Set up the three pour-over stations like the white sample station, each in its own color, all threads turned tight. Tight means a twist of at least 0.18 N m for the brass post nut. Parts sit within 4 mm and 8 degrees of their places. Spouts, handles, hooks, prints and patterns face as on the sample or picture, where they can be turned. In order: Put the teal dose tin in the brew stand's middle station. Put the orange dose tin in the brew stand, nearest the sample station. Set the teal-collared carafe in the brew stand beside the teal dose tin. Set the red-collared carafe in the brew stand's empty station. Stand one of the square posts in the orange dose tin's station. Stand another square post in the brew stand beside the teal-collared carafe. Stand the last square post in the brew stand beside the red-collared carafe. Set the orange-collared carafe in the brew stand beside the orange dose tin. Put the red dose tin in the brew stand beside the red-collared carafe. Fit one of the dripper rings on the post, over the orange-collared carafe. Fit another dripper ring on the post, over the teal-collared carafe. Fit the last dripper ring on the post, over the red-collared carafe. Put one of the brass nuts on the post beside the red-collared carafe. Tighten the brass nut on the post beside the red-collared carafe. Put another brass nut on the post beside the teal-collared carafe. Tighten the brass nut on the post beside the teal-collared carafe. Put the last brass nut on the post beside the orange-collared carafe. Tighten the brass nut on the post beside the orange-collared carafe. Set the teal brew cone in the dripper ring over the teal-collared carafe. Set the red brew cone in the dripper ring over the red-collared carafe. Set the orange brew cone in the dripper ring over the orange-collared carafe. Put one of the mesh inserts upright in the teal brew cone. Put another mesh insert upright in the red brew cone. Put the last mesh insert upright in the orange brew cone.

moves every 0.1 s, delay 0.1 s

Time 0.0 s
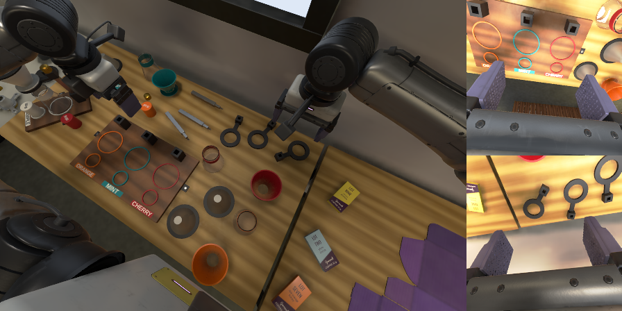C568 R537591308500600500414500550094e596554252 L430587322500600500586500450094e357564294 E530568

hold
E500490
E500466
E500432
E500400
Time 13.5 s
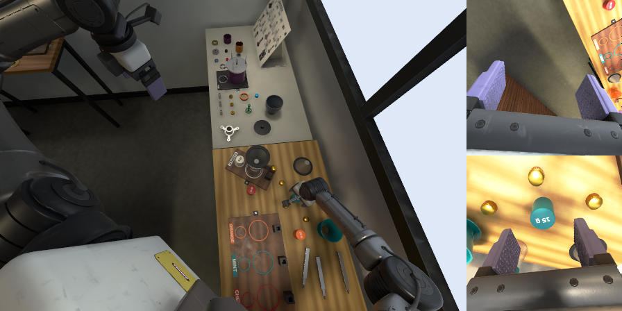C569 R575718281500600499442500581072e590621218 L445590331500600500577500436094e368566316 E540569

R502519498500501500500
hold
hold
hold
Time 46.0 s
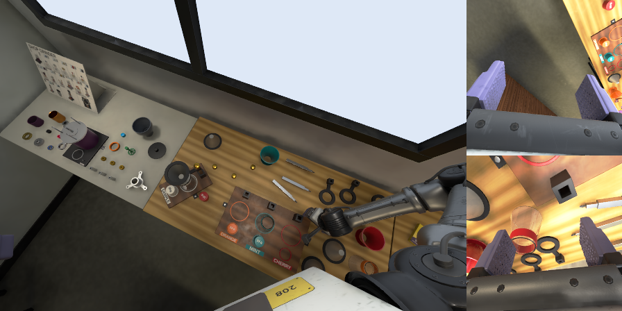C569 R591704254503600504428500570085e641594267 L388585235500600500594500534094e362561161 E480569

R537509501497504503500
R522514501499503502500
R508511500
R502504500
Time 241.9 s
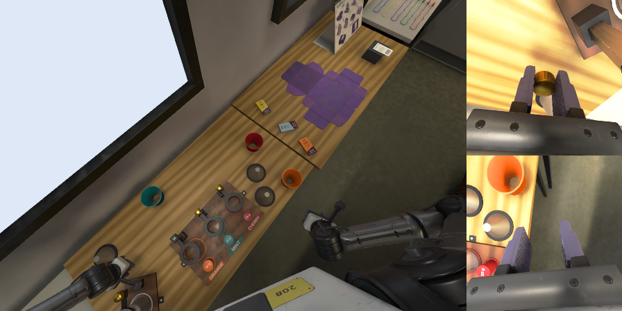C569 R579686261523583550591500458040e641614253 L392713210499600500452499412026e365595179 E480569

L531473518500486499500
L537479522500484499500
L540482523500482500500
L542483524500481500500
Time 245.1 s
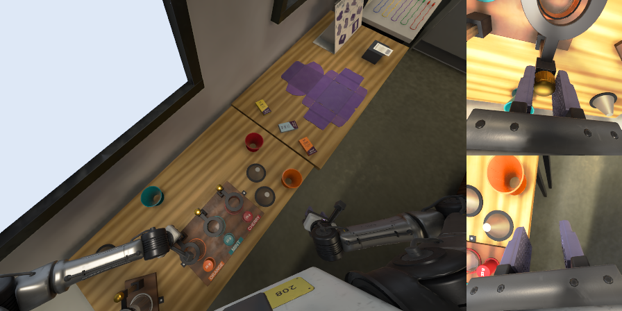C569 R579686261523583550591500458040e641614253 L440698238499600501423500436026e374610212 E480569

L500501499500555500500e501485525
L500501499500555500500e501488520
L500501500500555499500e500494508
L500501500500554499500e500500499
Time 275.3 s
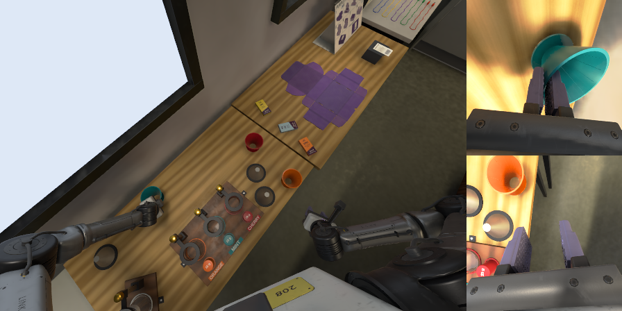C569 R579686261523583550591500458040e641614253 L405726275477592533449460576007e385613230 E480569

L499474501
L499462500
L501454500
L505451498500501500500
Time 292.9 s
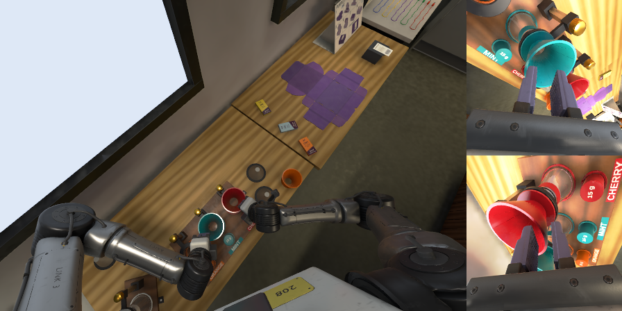C569 R513686269469591526569541441021e609642260 L470676241497591541493459591021e397612247 E480569

R542512515500504500500 L456497527
R545517518500504499500 L454497528
R546517518500504499500 L454497528
R546516518500505500500 L455497529
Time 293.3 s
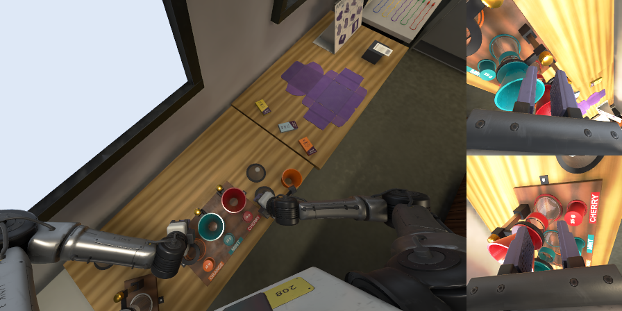C569 R529691275471591528567540437034e621634260 L453675252498591541493459591021e384598242 E480569

R546517518500505500500 L455497528e475467476
R545517518500504500500 L459498525e481473479
R545517518500504500500 L466498521
R547517518500505500500 L477498515
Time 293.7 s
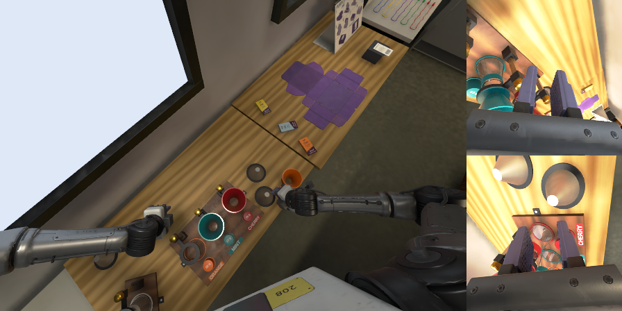C569 R552700283473591530562541432034e636619260 L434674264498591541493459591021e372581232 E480569

R546517518500505499500 L486499509
R546517518500504499500 L493500504
R545516518500504500500
R546516518500505500500
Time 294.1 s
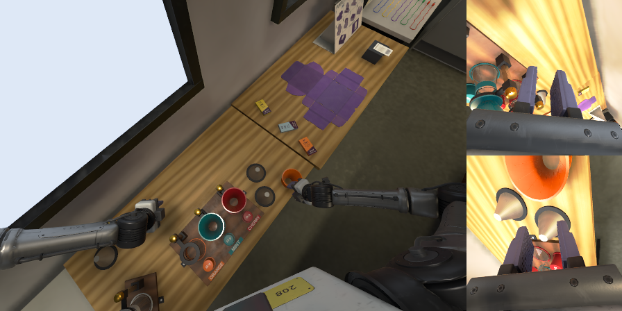C569 R572707291475592531557540429034e641610259 L430674267498591541493459591021e371578231 E480569

R544517517500505500500
R532519513500503500500
R518520507500502499500
R506513502
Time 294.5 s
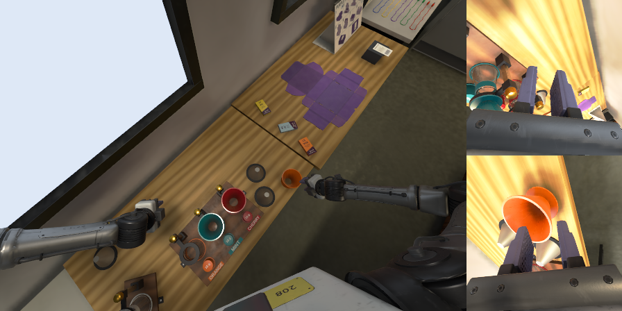C569 R585714297476592533553540426034e643608259 L430674267498591541493459591021e371578231 E480569

hold
R501500500500500500500
hold
hold
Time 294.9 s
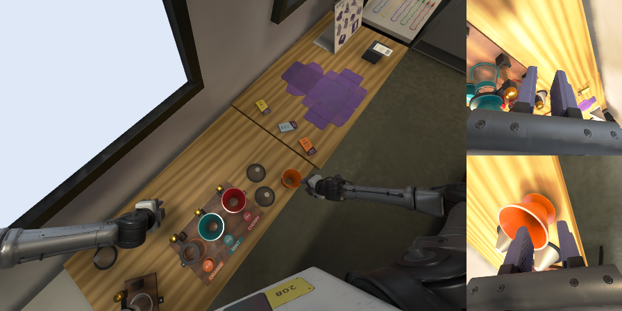C569 R586716297477592533553540425034e642610259 L430674267497591541493459591021e371579231 E480569

R496502499500500500495
R492505498
R488510498
R486514498
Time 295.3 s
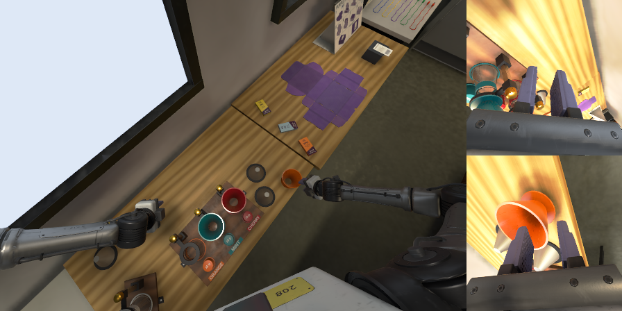C569 R583718296477592533553540425032e640613258 L430674267497591541493459591021e371578231 E480569

R487516501500500500495
R491516503500500500495
R495513504500500500496
R498509503
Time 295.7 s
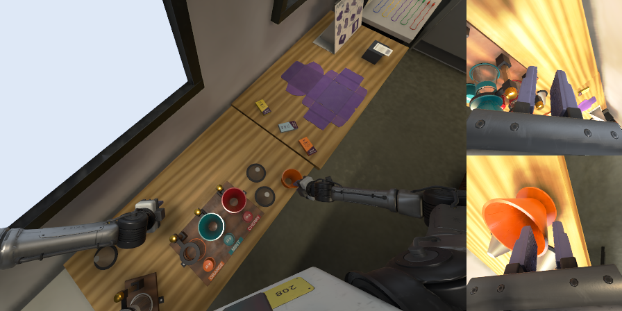C569 R579724297477592533553540425023e637618258 L430674267497591541493459591021e371578231 E480569

R499505502
hold
hold
R501500500500500500495
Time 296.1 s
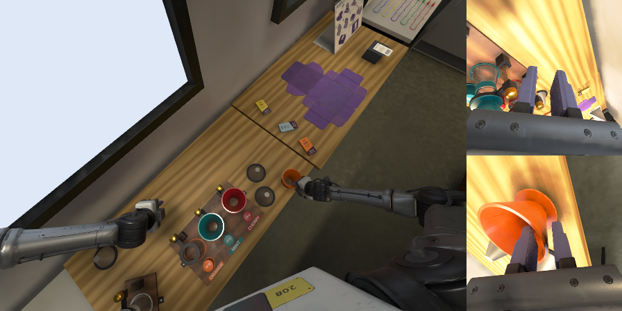C569 R579726298477592533553540425023e635620258 L430674267497591541493459591021e371579231 E480569

hold
R500500500500500500495
hold
R500500500500500500496
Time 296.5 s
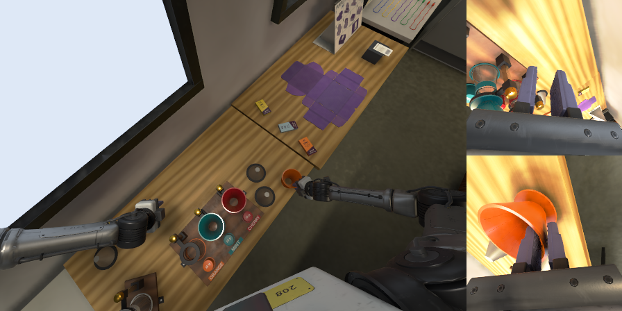C569 R579726298477592533553540425013e635620258 L430674267497591541493459591021e371578231 E480569

hold
R500500500500500500497
hold
hold
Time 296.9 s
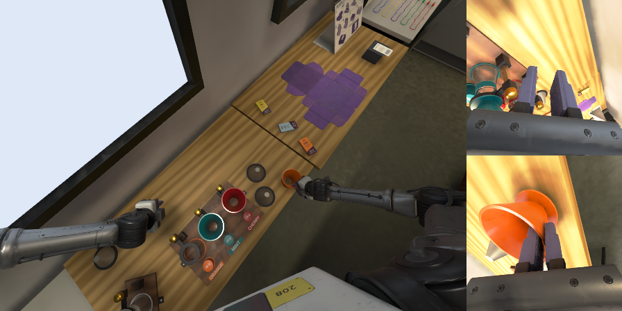C569 R579726298477592533553540425007e635620258 L430674267497591541493459591021e371579231 E480569

hold
R500495499 L504500505
R500488499 L510500511
R501475501 L518500519
R501464502 L522500524
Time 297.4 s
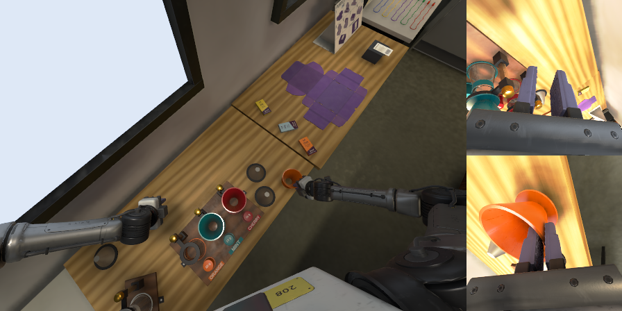C569 R579723297477592532553540425007e636619258 L433674270497591541493459591021e373579234 E480569

R501454501 L519500522
R500449501 L513500515
R499447500 L506500507
R499447500
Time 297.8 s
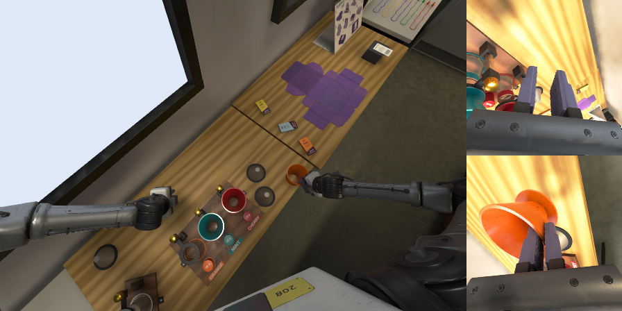C569 R579700297477592533553540425007e645601262 L440674278497591541493459591021e380580244 E480569

R496450499500499500500
R491455498500497500500
R484461496500496501500
R477467494500495501500
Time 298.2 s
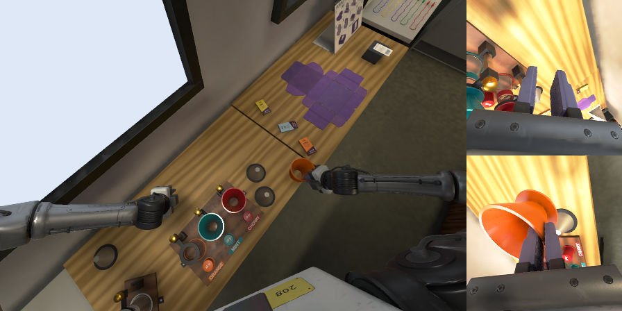C569 R576682297476592532555540427007e648589263 L440674278497591541493459591021e380580244 E480569

R470474491500493500500
R463480489500491500500
R456486487500489500500
R451490486500488501500
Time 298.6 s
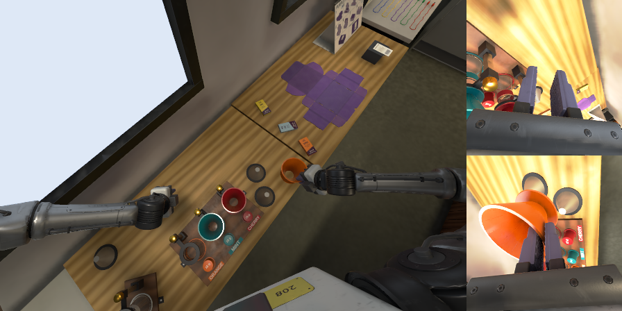C569 R560671292473592528565539435007e646594266 L440674278497591541493459591021e380580244 E480569

R448493485500487501500
R448494485500487500500
R449494484500487500500
R449494482500487501500
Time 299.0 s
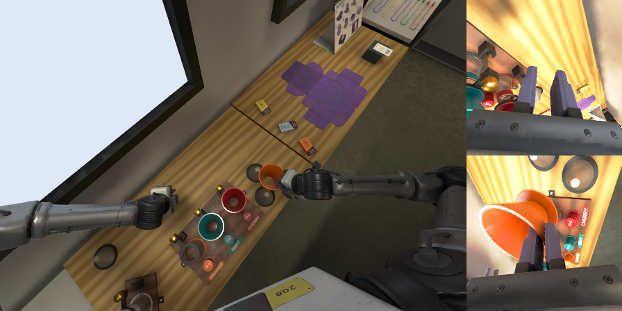C569 R538668285467592522576539448007e633614270 L440674278497591541493459591021e380580244 E480569

R450494480500487501500
R452494478500487501500
R453494476500488501500
R455494474500488500500
